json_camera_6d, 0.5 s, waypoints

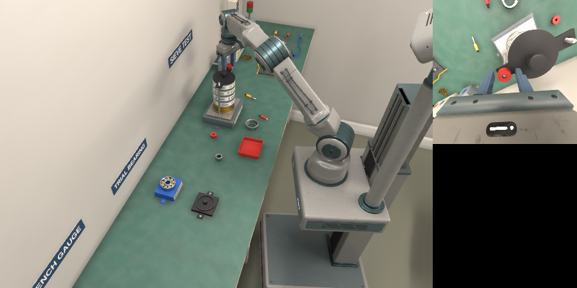R 54 -353 1593, 0 70 72, -69 52 -50, 44. Base. Camera 1927, -1 -70 -71
{"arm": {"position": [0.054, -0.353, 1.593], "rotation": [0.722, 0.494, -0.485, -0.692, 0.518, -0.503], "gripper": 0.044}, "base": [0.000, 0.000, 0.000]}

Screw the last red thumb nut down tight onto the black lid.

{"arm": {"position": [0.054, -0.366, 1.564], "rotation": [0.836, 0.387, -0.389, -0.549, 0.602, -0.580], "gripper": 0.050}, "base": [0.000, 0.000, -0.001]}
